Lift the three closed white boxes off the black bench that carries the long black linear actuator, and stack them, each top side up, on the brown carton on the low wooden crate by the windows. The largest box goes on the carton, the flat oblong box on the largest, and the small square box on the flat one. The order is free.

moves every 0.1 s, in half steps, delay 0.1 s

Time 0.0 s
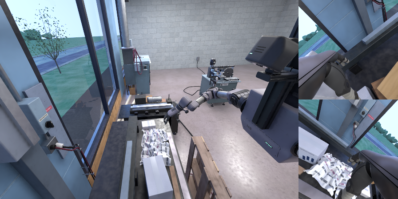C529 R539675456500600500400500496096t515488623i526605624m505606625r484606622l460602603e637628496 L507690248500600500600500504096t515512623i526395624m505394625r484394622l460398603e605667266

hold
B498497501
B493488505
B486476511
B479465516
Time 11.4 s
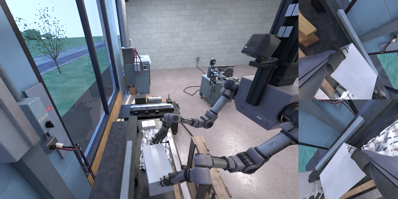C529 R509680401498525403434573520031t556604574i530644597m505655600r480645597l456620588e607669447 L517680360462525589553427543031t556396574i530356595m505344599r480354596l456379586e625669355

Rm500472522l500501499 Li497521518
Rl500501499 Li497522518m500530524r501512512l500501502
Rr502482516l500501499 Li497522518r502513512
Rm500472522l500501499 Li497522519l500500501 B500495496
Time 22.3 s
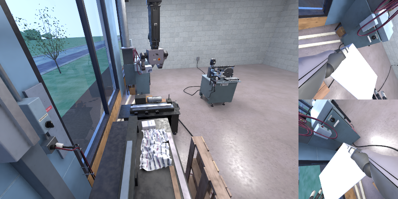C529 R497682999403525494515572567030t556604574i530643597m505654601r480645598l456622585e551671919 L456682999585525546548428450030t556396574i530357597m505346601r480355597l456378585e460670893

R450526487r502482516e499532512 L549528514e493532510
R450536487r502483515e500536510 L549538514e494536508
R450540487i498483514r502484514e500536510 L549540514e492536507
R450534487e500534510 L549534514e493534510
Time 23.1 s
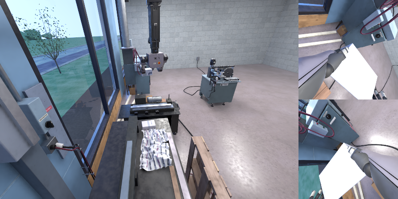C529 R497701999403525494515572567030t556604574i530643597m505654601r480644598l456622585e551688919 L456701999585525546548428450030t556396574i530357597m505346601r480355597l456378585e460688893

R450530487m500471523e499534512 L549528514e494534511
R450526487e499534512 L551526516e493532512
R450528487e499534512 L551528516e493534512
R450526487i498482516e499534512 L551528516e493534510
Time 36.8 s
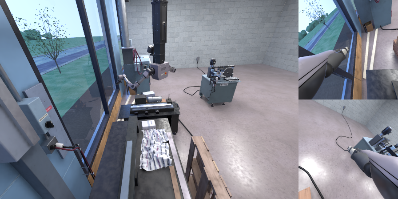C529 R601726968495600495575507566029t556604574i530643597m505653602r480645597l456622585e616681875 L362718764505600494562493422029t556396574i530357597m505347602r480353596l456378585e438699698

B426512564
B426511564
B425511564
B425512564
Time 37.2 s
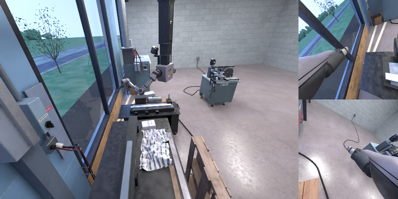C529 R582726952496600494561507579029t556604574i530643597m505653602r480645597l456622585e614681863 L386718706506600495576493435029t556396574i530357597m505347602r480353596l456378585e474699655

B428512562
B429511562
B429511561
B432511558
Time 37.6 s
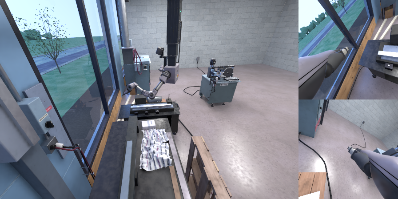C529 R567726932497600493545507589029t556604574i530643597m505653602r480645597l456622585e615681851 L419718654506600496587493451029t556396574i530357597m505347602r480353596l456378585e515699621

B436510555
B438510554
B442510550
B446509546
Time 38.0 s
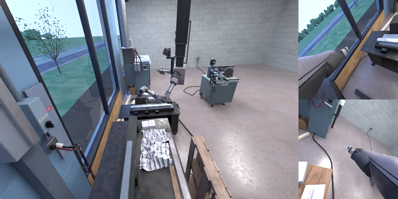C529 R558726912498600493530507595029t556604574i530643597m505653602r480645597l456622585e618681841 L457718614507600497593492465029t556396574i530357597m505347602r480353596l456378585e555699598

B450509543
B454508540
B459508536
B464507531
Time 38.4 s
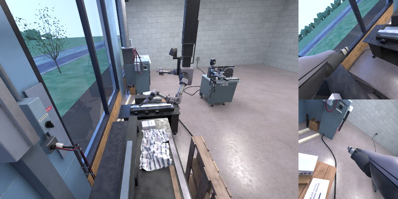C529 R552726897499600493518507598029t556604574i530643597m505653602r480645597l456622585e621681833 L490718588507600498597492477029t556396574i530357597m505347602r480353596l456378585e588699585

B469506526
B474505522
B479504518
B485503513
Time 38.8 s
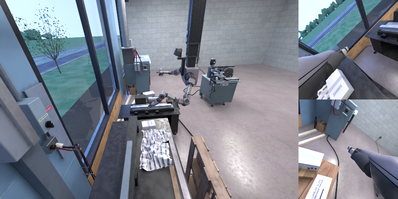C529 R550726887499600493510507599029t556604574i530643597m505653602r480645597l456622585e623681829 L511718575507600499599492485029t556396574i530357597m505347602r480353596l456378585e607699579

B491502508
hold
B500502501
B501505501
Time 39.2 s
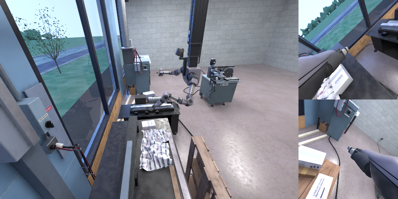C529 R549726884499600493508507599029t556604574i530643597m505653602r480645597l456622585e624681828 L517718571507600499599492487029t556396574i530357597m505347602r480353596l456378585e611699578

B502509501
B502513501
B503518502
B504522502
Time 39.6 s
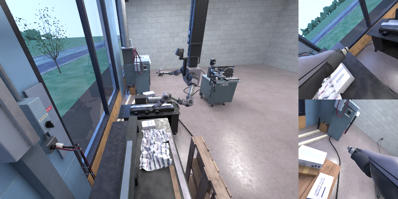C529 R548726880499600493508508599029t556604574i530643597m505653602r480645597l456622585e622681823 L516718567507600499599492487029t556396574i530357597m505347602r480353596l456378585e611699573

B506525502
B506529503
B507533503
B508536503
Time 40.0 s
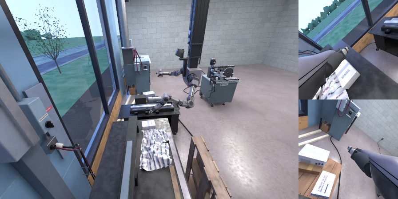C529 R544726868499600493507507599029t556604574i530643597m505653602r480645597l456622585e619681811 L515718555507600499599492488029t556396574i530357597m505347602r480353596l456378585e609699560

B509539504
B509543504
B509546504
B510550504
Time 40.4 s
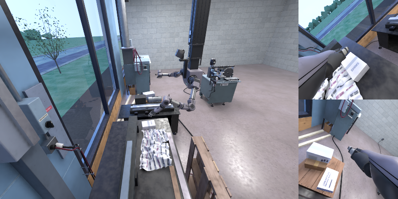C529 R539726850499600493506508600029t556604574i530643597m505653602r480645597l456622585e614681793 L513718536507600499599492489029t556396574i530357597m505347602r480353596l456378585e608699542

B511553505
B512555505
B513558506
B513561506
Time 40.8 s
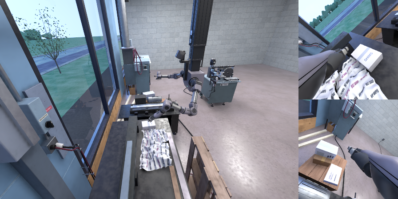C529 R533726825500600493505507600029t556604574i530643597m505653602r480645597l456622585e608681769 L512718511508600499599492490029t556396574i530357597m505347602r480353596l456378585e605699518

B513564506
B513565506
B514567506
B515570506
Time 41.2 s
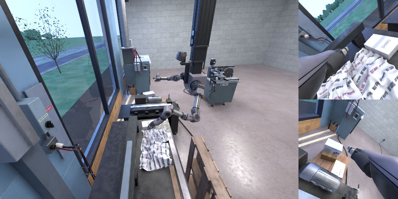C529 R526726796500600493503507600029t556604574i530643597m505653602r480645597l456622585e602681740 L510718482508600499599492492029t556396574i530357597m505347602r480353596l456378585e604699489

B515571506
B515573507
B515573507
B516574507
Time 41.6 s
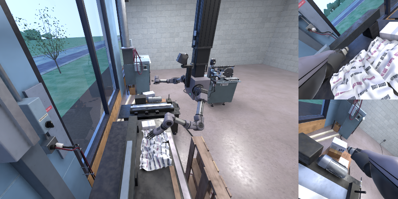C529 R518726763500600492501508600029t556604574i530643597m505653602r480645597l456622585e595681708 L509718448508600499600492494029t556396574i530357597m505347602r480353596l456378585e602699458

B516575507
B516575507
B516577507
B516576507
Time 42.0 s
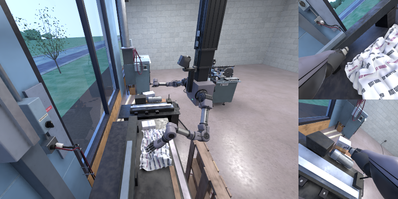C529 R511726728500600493499507600029t556604574i530643597m505653602r480645597l456622585e589681675 L508718413508600500600492496029t556396574i530357597m505347602r480353596l456378585e601699425

B516577507
B516575507
B516576507
B515574507
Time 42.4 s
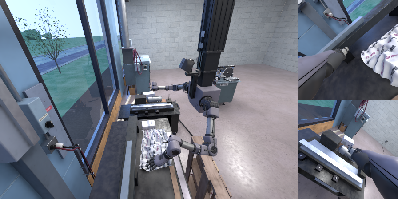C529 R504726692500600493497507600029t556604574i530643597m505653602r480645597l456622585e584681641 L508718378508600500600492498029t556396574i530357597m505347602r480353596l456378585e601699391

B515573507
B515573507
B515571506
B515569506
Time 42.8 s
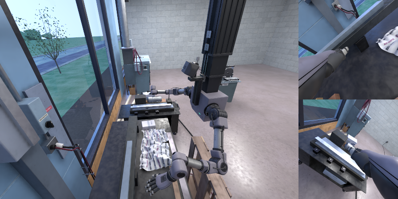C529 R498726658500600492495508600029t556604574i530643597m505653602r480645597l456622585e579681608 L509718343508600500600492500029t556396574i530357597m505347602r480353596l456378585e601699359

B515567506
B514566506
B513564506
B513562506
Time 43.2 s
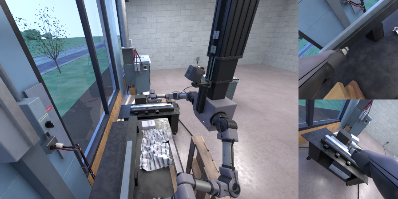C529 R494726626500600492493508599029t556604574i530643597m505653602r480645597l456622585e575681579 L509718312508600500600492502029t556396574i530357597m505347602r480353596l456378585e602699330

B513560506
B512558505
B511554505
B511551505
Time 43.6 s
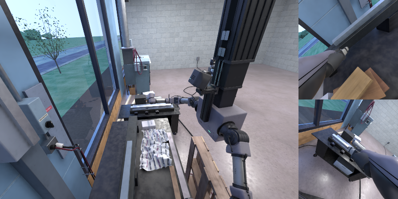C529 R490726598501600493491508599029t556604574i530643597m505653602r480645597l456622585e573681553 L511718284508600500600492503029t556396574i530357597m505347602r480353596l456378585e603699304

B510547504
B509544504
B509541504
B508538504
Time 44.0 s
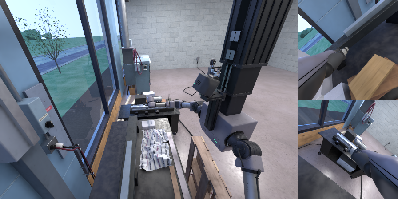C529 R488726576501600493490507599029t556604574i530643597m505653602r480645597l456622585e571681533 L513718263508600500600492505029t556396574i530357597m505347602r480353596l456378585e605699285

B507535503
B506531502
B506526502
B505522502
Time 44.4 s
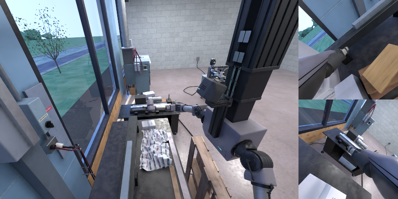C529 R487726561501600493489508599029t556604574i530643597m505653602r480645597l456622585e570681519 L514718247508600500600492506029t556396574i530357597m505347602r480353596l456378585e605699271

B504519502
B503515502
B503512501
B502507501
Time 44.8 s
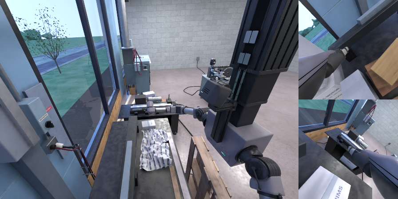C529 R486726552501600493489508599029t556604574i530643597m505653602r480645597l456622585e569681512 L515718239508600500600492506029t556396574i530357597m505347602r480353596l456378585e606699264

hold
hold
hold
hold
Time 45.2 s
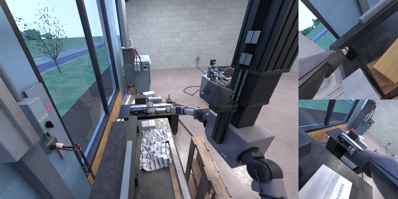C529 R485726551501600493489507599029t556604574i530643597m505653602r480645597l456622585e569681511 L515718238508600500600492506029t556396574i530357597m505347602r480353596l456378585e606699263

hold
Lt503501501i500500501
Lt519516508i500502503m500502502r500500499
Lt528550526i499507506m500508504r500504503
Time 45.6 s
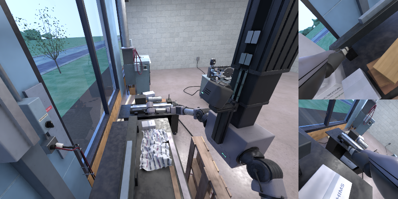C529 R485726551501600493489507599029t556604574i530643597m505653602r480645597l456622585e569681511 L515718238508600500600492506031t558397575i530357597m505347602r480354596l456378585e606699263

Lt508588539i499508506m500515504r501511508l500499499
Lt462609532i499505502m500513501r501512505
Lt438591510i500503501m500510498r501506500l500499499
Lt448553494i500503501r500503498l500499499
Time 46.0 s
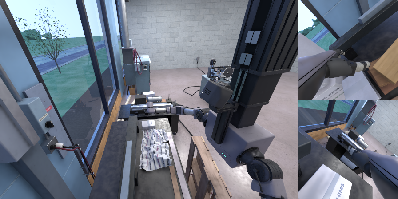C529 R485726551501600493489508599029t556604574i530643597m505653602r480645597l456622585e569681511 L515718238508600500600492506096t557500619i529365603m505363606r481367605l456377584e606699263

Lt476523488r500500497l500499499
Lt490508493l500499499
Lt495504496r500499499l500499499
Rt511493503i500499501 Ll500499499
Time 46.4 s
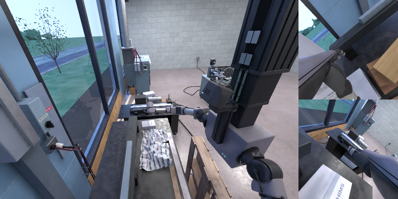C529 R485726551501600493489508599029t556604574i530643597m505653602r480645597l456622585e569681511 L515718238508600500600492506096t518537608i529368604m505366605r481367602l455376583e606699263

Rt528464519i499496504m500497502r500499501 Ll500499499
Rt520426535i499493505m500491503r501495503l500501499
Rt482396538i499492505m500484504r501494503l499502497
Rt440398518i499494504m500487501r501491503l499502497
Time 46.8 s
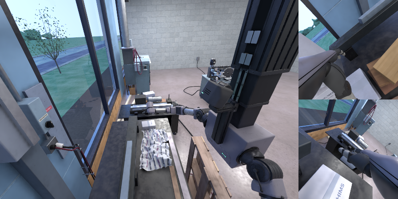C529 R485726551501600493489507599075t582552602i530637602m505646606r480641600l456623585e569681511 L515718238508600500600492506096t515538607i529368604m505366605r481367602l455375581e606699263

Rt445433499m500494498
Rt468468490m500498498l500501500
Rt488486491i500499500m500498499
Rt491494496l500501500
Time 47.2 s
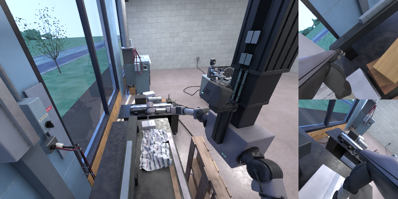C529 R485726551501600493488508599096t523467610i529633605m505635605r481633602l455625582e569681511 L515718238508600500600492506096t515538607i529368604m505366605r481367602l455375581e606699263

Rl500501499
Rt496499499
R500506497i500498502m500498502r500497502l500499501 L501506498t500498501i500501501m500501501r500501501l500501501
R499514494 L505516494t500496503i500502502m500502501
